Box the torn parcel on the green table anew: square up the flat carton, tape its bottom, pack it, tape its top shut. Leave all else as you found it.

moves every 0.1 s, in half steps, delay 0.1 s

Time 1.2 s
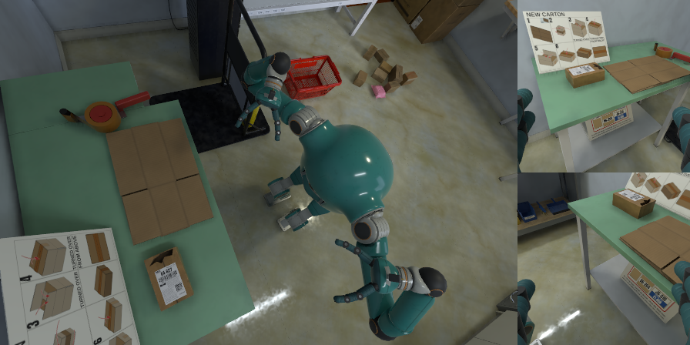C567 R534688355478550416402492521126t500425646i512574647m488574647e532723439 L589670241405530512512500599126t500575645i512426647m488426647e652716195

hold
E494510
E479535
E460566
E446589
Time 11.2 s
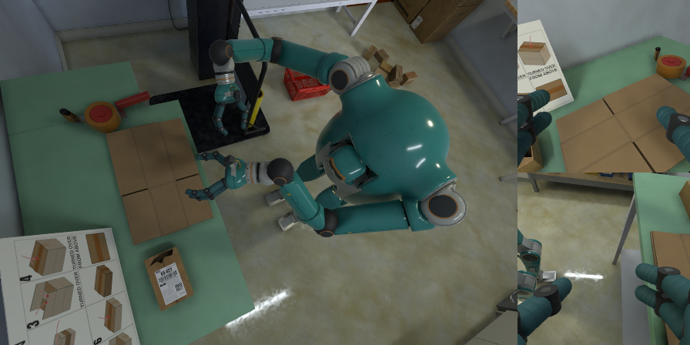C567 R512690355528568432414487451060t500461646i512538646m488538646e548680439 L488674305411545500506513599100t500559646i512442647m488442647e595694281

R505524496500490500500 L527596453510456475500e514516499
R505522496500492500500 L527592416506448482500e519522490
R505514496500492500500 L529572385503448488500e522522482
R504510498 L527554373499454490500e517516475
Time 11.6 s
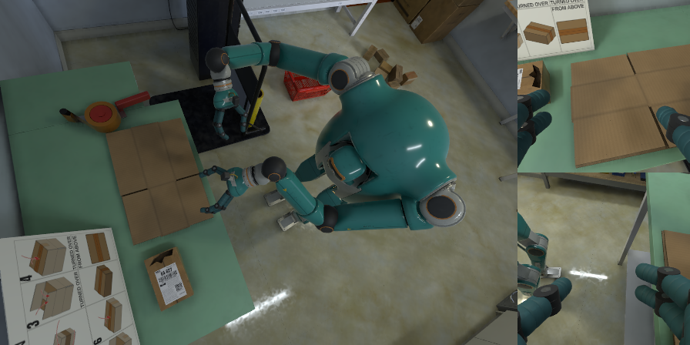C567 R514695354534568435418488445060t500461646i512538646m488538646e547681438 L494694292423559475474507596100t500559646i512442647m488442647e599699280

L518528413499472495500
R500502500 L507510467
hold
L499498502
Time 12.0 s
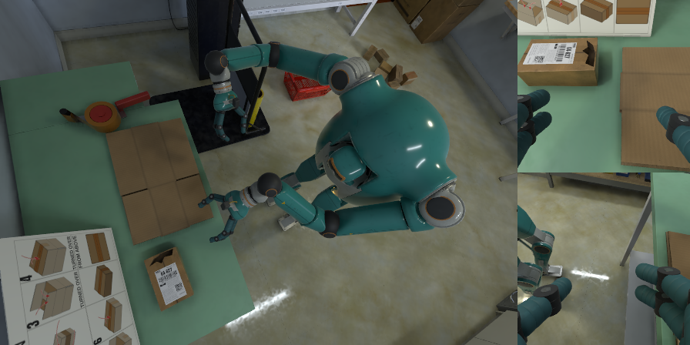C567 R514696354534568435418488444060t500461646i512538646m488538646e547682437 L497700277431561462458508591100t500559646i512442647m488442647e600700277

hold
hold
B501499500
B506495499
B512489497
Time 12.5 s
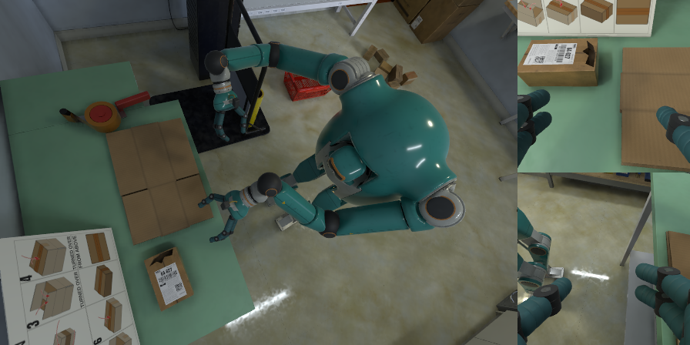C567 R514696354534568435418488444060t500461646i512538646m488538646e547682437 L497700277431561462458509591100t500559646i512442647m488442647e600700277

B518484495
B524479494
B530474493
B534470491
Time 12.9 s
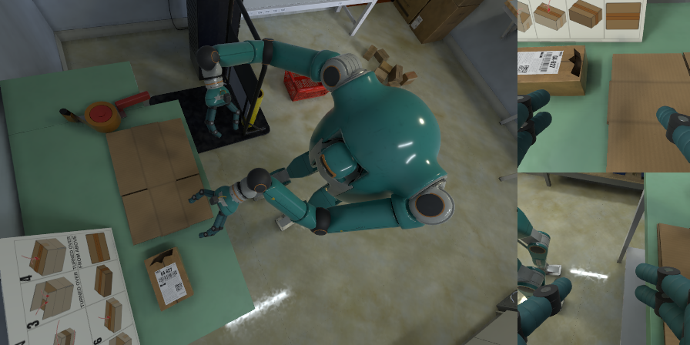C567 R503696359533568435417488445060t500461646i512538646m488538646e535682442 L485700282430561463460509591100t500559646i512442647m488442647e585700281

B537467490
B539465490
B541463490
B542463490
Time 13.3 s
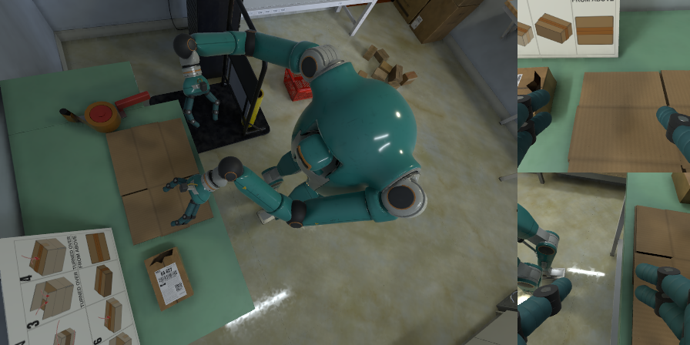C567 R482696367531568434416488447060t500461646i512538646m488538646e517682450 L462700291429561465463509592100t500559646i512442647m488442647e561700287

B541463490
B540465490
B538467490
B534469491
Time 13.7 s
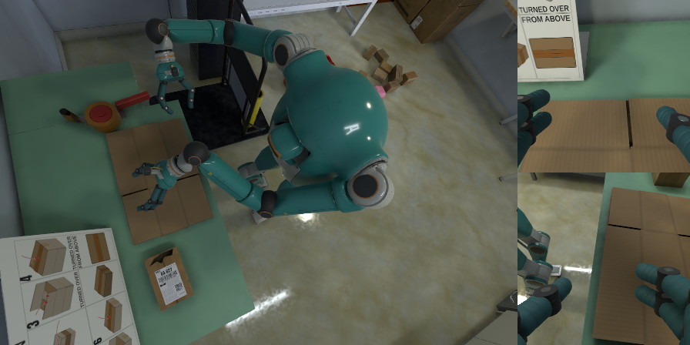C567 R462696376530568433415488450060t500461646i512538646m488538646e502682456 L440700300428561467465509593100t500559646i512442647m488442647e543700293

B530473492
B525477494
B520482495
B514488496
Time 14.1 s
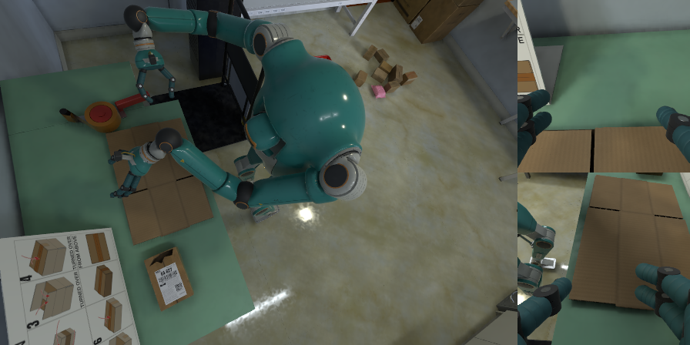C567 R444696385528568432413488452060t500461646i512538646m488538646e485682465 L420700309427561469467509594100t500559646i512442647m488442647e521700300

B508494498
hold
hold
hold
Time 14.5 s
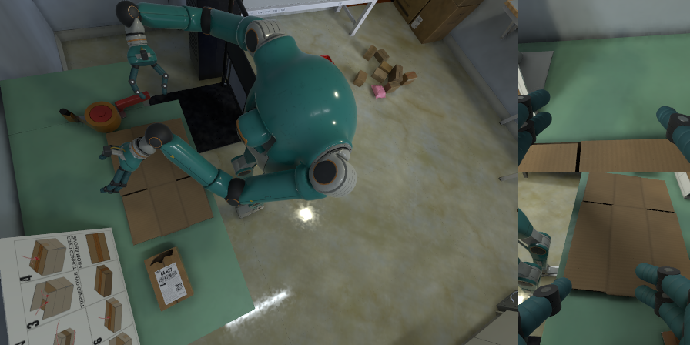C567 R441696386528568432413488452060t500461646i512538646m488538646e483682465 L416700311427561470468509594100t500559646i512442647m488442647e519700301

hold
hold
hold
hold
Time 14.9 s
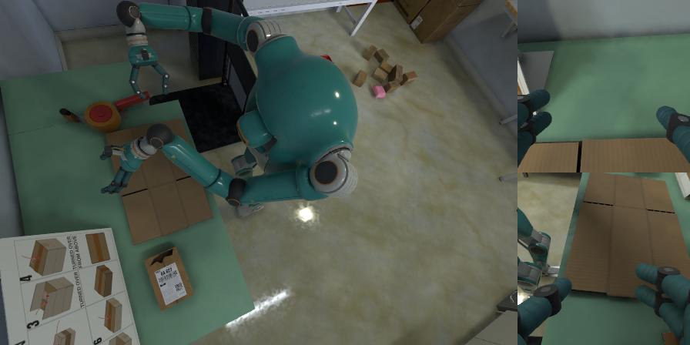C567 R441696386528568432413488452060t500461646i512538646m488538646e483682465 L417700311427561470468509594100t500559646i512442647m488442647e519700300

L490538493
L480578487
L477596483
L478588486e510510492
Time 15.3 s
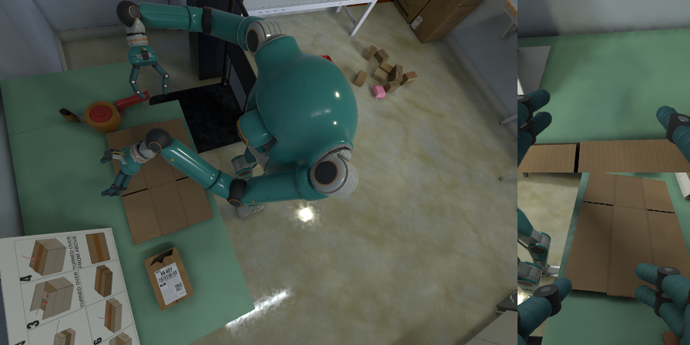C567 R441696386528568432413488452060t500461646i512538646m488538646e483682465 L415708310427562469468509594100t500559646i512442647m488442647e520701300

L484578491
L493570492
L503554499
L511540505
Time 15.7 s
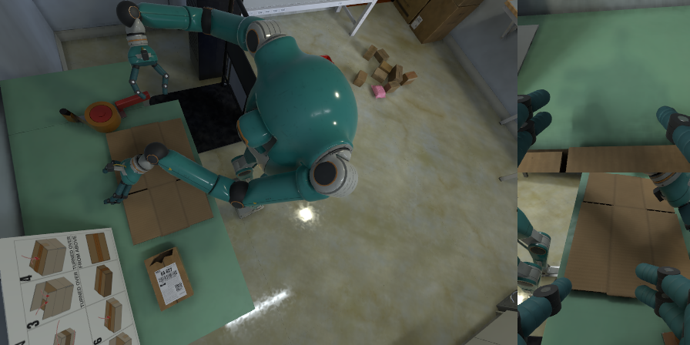C567 R441696386528568432413488452060t500461646i512538646m488538646e483682465 L411727307427561469468509594100t500559646i512442647m488442647e523704300

L526524510
L541512512500498500500
L553510513e539530500
L561510516e542530499
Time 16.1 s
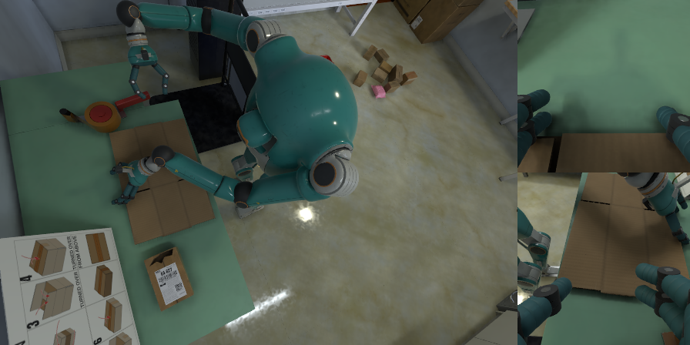C567 R441696386528568432413488452060t500461646i512538646m488538646e483682465 L417730309427561470467507594100t500560645i512442647m488442647e530709301

L565510516497498497500e548532502
L562510517t500499500
L540510509
L517510501
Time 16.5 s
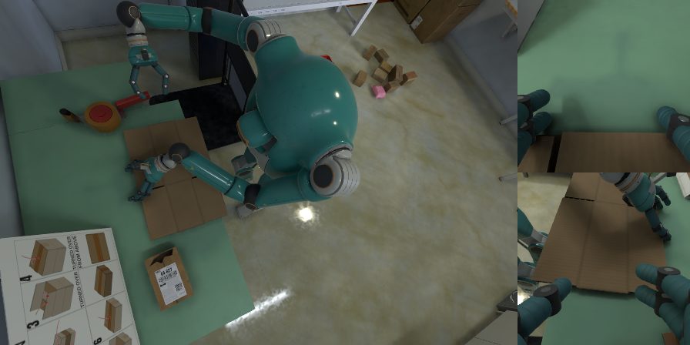C567 R441696386528568432413488452060t500461646i512538646m488538646e483682465 L429730313426560469466507594100t500559645i512442647m488442646e538714301

hold
hold
R502536501500502500500 L499484488498506495500t500495500i500504500m500505500
R503572503 L500460476497512492500t500488500i500512500m500512500
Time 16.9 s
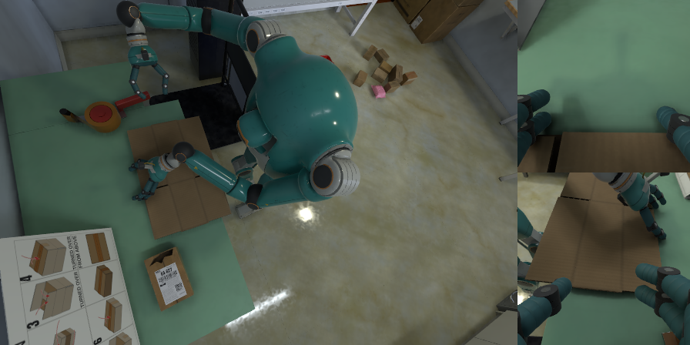C567 R441699386527568432413488453060t500461646i512538646m488538646e484683465 L430729312427561470468508594099t500558645i512443647m488443647e538714301

R503590503500504500500 L514456465494524493500i500512500m500512500
R503588503 L535474461495534491500t500492500i500512500m500512500e527508429
R505590504 L550490457495540491500t500495500i500511500m500511500e543510414
R503582503502504501500 L555492456495542491500t500496500i500505500m500505500e548504412
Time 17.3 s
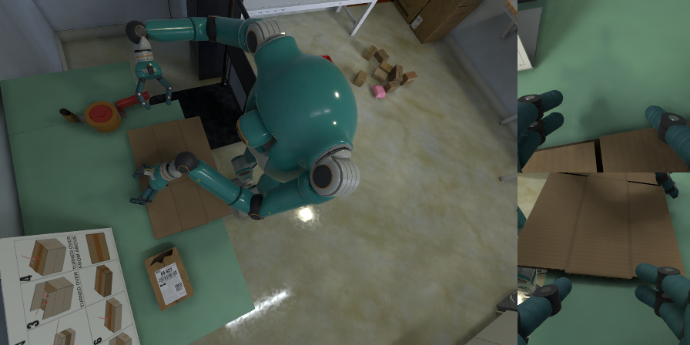C567 R442715387526568431412488454060t500461646i512538646m488538646e488689465 L435723306426564481486512598075t500548645i512456647m488456646e540715292

R502552501 L555496456495542491500t500494500i500505500m500505500e548496412
R502518501 L554496458496542489500t500503500i500501500m500501500
L556496457494542489500t500491500i500511499m500511499
L556496457494542489500t500497500i500501500m500501500
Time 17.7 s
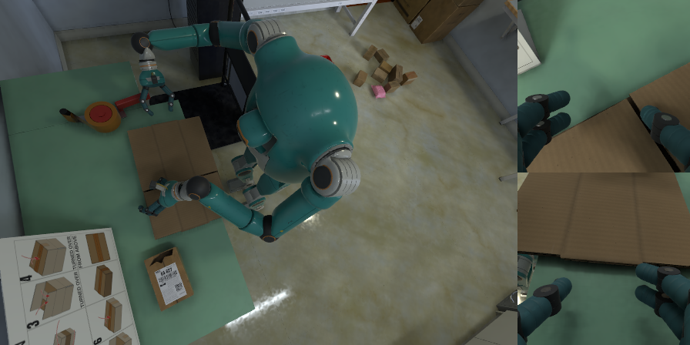C567 R442724387525568431411488455060t500461646i512538646m488538646e492693464 L448722296429570504522517596065t500544646i512462646m488462646e553714269

L554496458496544489500t500495500
L554496458496544489500
L554498458496542489500
L554498458496542489500
